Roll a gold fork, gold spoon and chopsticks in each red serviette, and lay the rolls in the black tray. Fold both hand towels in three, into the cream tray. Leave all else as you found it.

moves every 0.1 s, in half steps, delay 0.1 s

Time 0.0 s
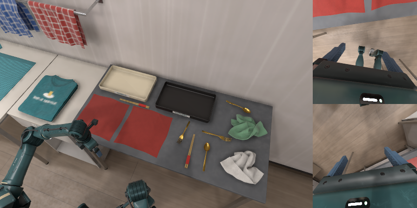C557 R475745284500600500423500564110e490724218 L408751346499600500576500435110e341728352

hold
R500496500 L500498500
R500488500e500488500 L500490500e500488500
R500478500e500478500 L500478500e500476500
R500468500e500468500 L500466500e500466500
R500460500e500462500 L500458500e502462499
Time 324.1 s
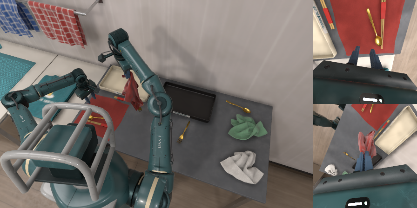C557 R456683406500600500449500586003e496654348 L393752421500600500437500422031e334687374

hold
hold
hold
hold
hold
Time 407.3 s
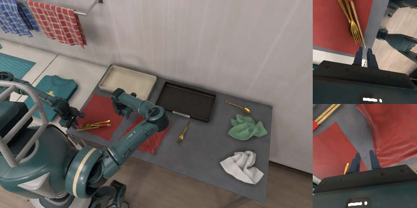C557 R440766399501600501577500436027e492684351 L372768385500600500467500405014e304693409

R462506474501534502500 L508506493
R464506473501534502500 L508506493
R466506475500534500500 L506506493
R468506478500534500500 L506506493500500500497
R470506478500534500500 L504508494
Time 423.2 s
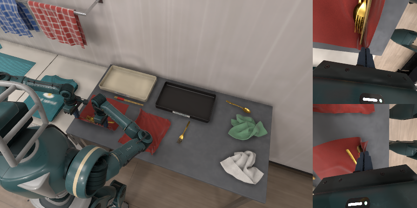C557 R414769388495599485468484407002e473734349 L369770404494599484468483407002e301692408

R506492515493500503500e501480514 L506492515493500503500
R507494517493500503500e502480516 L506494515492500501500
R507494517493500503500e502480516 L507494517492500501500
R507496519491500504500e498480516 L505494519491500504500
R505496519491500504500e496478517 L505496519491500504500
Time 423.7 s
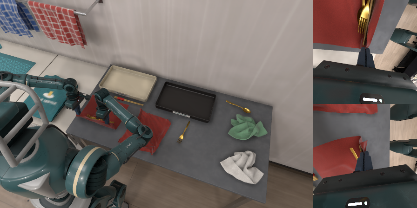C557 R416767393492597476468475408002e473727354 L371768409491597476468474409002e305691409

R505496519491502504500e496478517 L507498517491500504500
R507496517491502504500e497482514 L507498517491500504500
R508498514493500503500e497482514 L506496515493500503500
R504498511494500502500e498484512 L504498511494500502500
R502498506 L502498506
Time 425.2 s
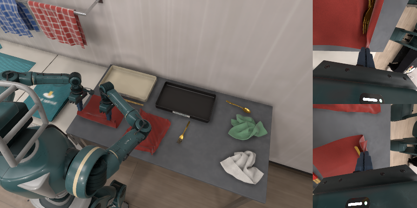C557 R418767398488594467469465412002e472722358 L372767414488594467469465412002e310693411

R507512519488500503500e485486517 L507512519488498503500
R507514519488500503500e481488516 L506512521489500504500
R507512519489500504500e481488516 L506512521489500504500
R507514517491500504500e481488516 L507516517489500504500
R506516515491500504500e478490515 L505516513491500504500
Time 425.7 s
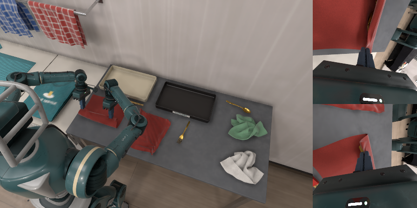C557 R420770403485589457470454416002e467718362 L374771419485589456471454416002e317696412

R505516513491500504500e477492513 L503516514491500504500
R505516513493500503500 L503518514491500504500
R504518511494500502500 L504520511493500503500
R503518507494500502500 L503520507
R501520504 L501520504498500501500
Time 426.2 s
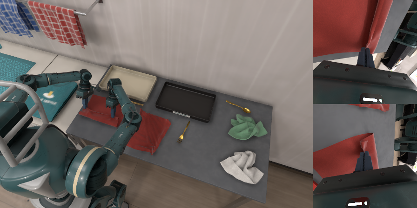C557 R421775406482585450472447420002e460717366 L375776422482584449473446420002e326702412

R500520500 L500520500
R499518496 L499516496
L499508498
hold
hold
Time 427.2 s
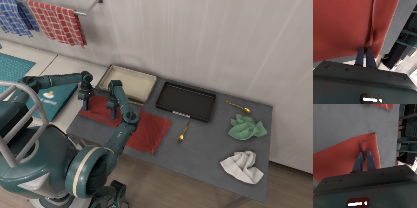C557 R421778406482584449472446421015e458718366 L375779422482584449473446420008e327704411

L500500500
hold
hold
R500500500500500500497
R500500500
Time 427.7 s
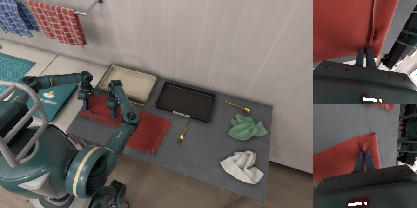C557 R421779406482584449472446420002e459718366 L375779422482584449473446421008e327704411

R500500500500500500507
hold
hold
R500500500500500500504 L500500500500500500504
hold
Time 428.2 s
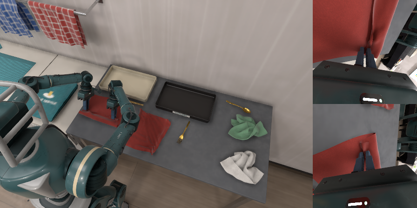C557 R421778406482584449472446420011e459718366 L375779422482584449473446420009e327704411

hold
hold
R501502502 L501500502
R501500504502500499500 L501498504
R503498507504500499503 L503496507504500499503
R505496513507500497500 L504492511507500497500
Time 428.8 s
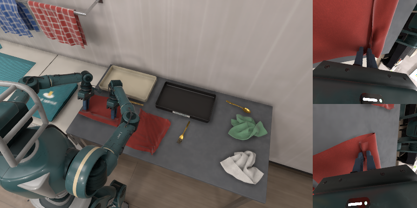C557 R421778407483585450472447420011e458718366 L375779422482584449473446420012e328704411

R507494517509500496503 L506490515507500497504
R507492517509500496500 L507488517509500496500
R507490519511500496503 L507486519512500497508e497480503
R506484521515500494500 L505482519516500496500e489474504
R507478523519500493504 L508478520517500493505e484474504
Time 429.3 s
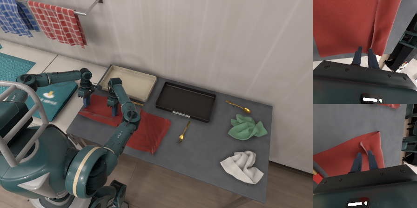C557 R423776411486590458470456415019e460716366 L377776427485589457471455416020e326700412

R510474526520500492500 L508476527520500492500
R512474530525500492503 L510476531524500490500
R511480532527500492500 L511480532527500492500
R513488538526498490500 L518488536527500492504
R518500545526498490500 L529500540528500489500
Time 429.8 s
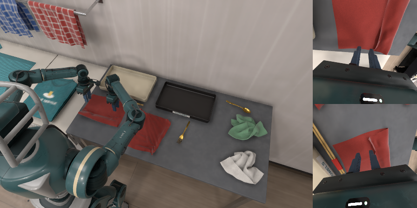C557 R425770419493598479468478408026e466712366 L380770435492597478469477408027e321694413

R521508548529500491500 L538508543528500489500
R522512545527500492500 L542512537525500492500
R518510534519500493503 L534510527519500495500
R509504518509500496500 L517506515
hold
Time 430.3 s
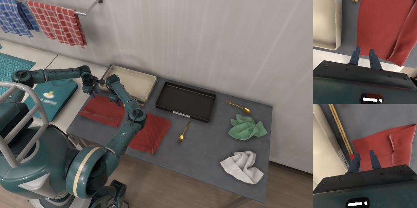C557 R430772430501600500467500406029e467710365 L389772444499600499467499405028e325694413

R500500500
hold
hold
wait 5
R506512504 L501514504
R512524508 L502528506e510508498
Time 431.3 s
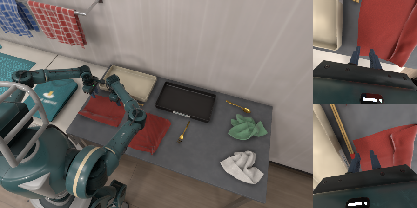C557 R430772431501600501467501406029e468710365 L389772445499600500467499405028e325694413

R511530511 L503534507
R508528510 L503530507502500499500
R504524505 L501526504
R503518503 L500520500
R500514500 L500516500
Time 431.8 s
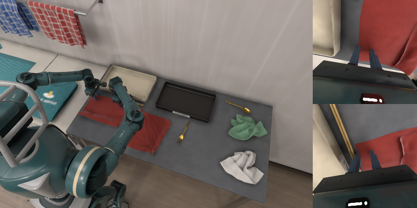C557 R433780433500600501467501406029e465713365 L389781446499600500468500405028e328698412

R500510500 L500512500
R500506500
R500506500500500500496 L500502500500500500497
hold
R499506498500500500493 L499502498500500500494
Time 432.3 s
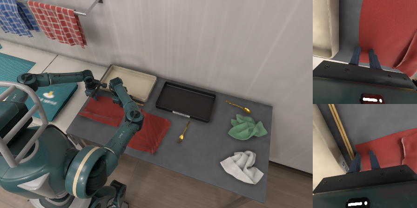C557 R432781433500600501467501406025e464713365 L389782446500600500468500405025e328699412

R499506496 L499502496
R500506494500500500493 L499502496500500500493
R499506492 L498502494
R500506494499500498496 L498502494500500500495
R499506492 L498502494
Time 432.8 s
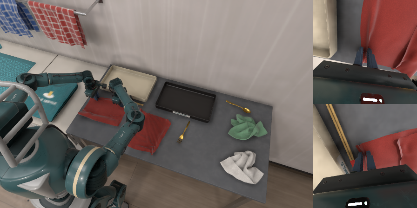C557 R432781431500600501467501405006e465714365 L389782444500600500468500405006e327699412

R499506492500502500497 L498504494498500501497
R499506492 L498504494
R500506494 L498502494500500500500
R498506494 L496502495
R499506496499500498497 L499504496500500500497
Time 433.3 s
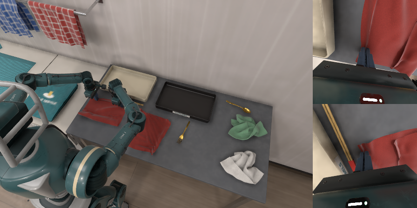C557 R432781430500600501467501406002e467714364 L389782443500600500468500405002e326698412

hold
R501506497
hold
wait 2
R500498494 L499496498
R499490492 L499488496
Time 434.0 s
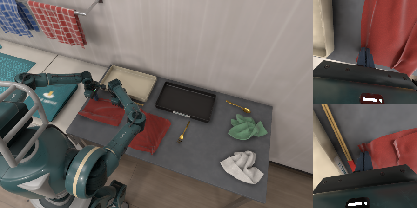C557 R431781430501600501467501406002e467714364 L388782443500600500468500405002e326698412

R499482492 L499480496
R497476493 L498476494
R497474493 L497476493
R496474491 L499476492
R496474489 L499476492
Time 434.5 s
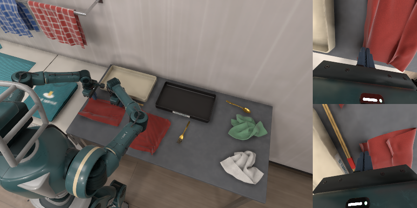C557 R431774427501600501467501406002e470712363 L388776441500600500468500405002e323695412

R496474489 L496476491
R495474487 L496474489e492478501
R494474485500500500500 L494474485
R495472481504500499500 L493472483504500499500
R493472477506500498500 L492474480506500498500
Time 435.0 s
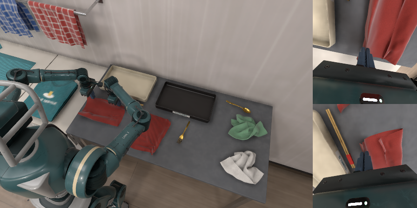C557 R429767423502600502467503406002e474709362 L387769438500600502468502405002e319690412

R492472475506500498500 L492472475506500498500
R492476475506500498500 L492474473506500498500
R492480475506500498500 L492478475506500498500
R492482475506500498500 L490482476506500498500
R492484475506500498500 L490486476506500498500
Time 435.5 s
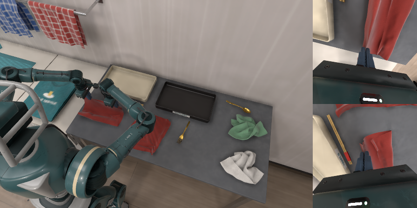C557 R428761417503600508467508406002e478707360 L385762432502600507468507406002e313686412

R490488476506498500500 L490488476506500498500
R490490476506500498500 L492488475506500500500
R492490475504500499500 L492490473504500500500
R490492474504500499500 L490492474504500499500
R490494474506500498500 L490494474506500498500e485488495
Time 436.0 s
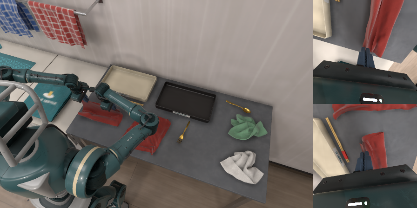C557 R425758410505599513467514406002e482707357 L382759424504599512468513406002e309684411

R492496473506500498500 L490496474506500498500
R492496475506500498500 L492498475504502499500
R490500476504500499500 L490500476506500498500
R490504474506500498500e500528489 L490502474506500500500
R489506472506500498500e494550485 L490506474506500500500
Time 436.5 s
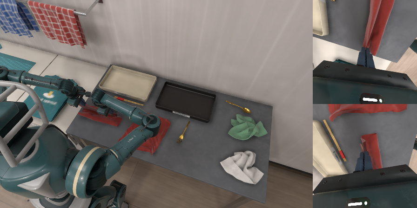C557 R423757403507598518468519407002e484707355 L380758417506598518468519407002e305682409

R490508474506500498500e488564481 L492508473506500498500
R490510476506498498500e485558482 L490510476506500498500
R490510476506500498500e486550482 L491508478506500498500
R492506480506500498500e488540485 L492508480504500499500
R494504485e491528488 L493506483504500499500
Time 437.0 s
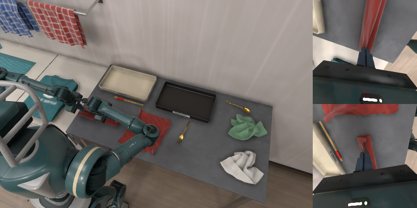C557 R421759396508597523468525409002e482722350 L377760411508597523468524408002e302683409

R497504493502500499500
L501500497
hold
R500500500
L500500500
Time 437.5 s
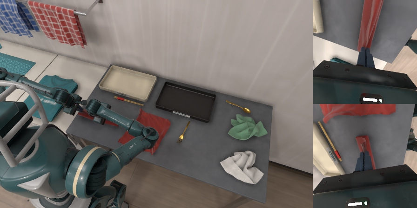C557 R420759395509596525468526409002e481726349 L377761409508597524469525409002e302684409

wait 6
R498500494 L498500494
R496498489e494512496 L496498491
R494498485e491518495 L495498487
R493498483498500501500e491520493 L495498487498500501500
R494498485e491518493 L494498485
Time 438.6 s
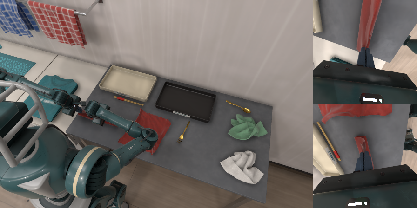C557 R419759392508597524468526409002e479729348 L376760406508597524468525408002e301684408

R496500484e491516493 L494498485498500501500
R494502485497500499500e491516495 L495502487
R494506485e491516495 L495504487498500501500
R494508485e494516491 L494508485
R494512485e496516489 L494512485
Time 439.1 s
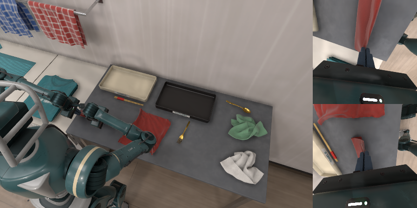C557 R418760387509597523468524408002e477733346 L375761402508597522468523408002e301684408

R495514487498500501500e496516489 L495514487
R495516487e497516488 L495516487498500501500
R496516489e497514488 L496516489
R496516489 L498516490
R496516491498500501500 L498516490
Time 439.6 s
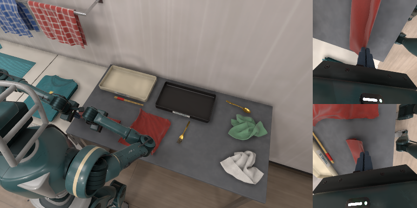C557 R416764384508597522468524408002e476737343 L373765399507597521468522408002e301687408

R499516492 L496516491498500501500
R499518492 L496516491
R497518493 L497518493
R497518493498500501500 L498518494
R498518494 L498518494498500501500
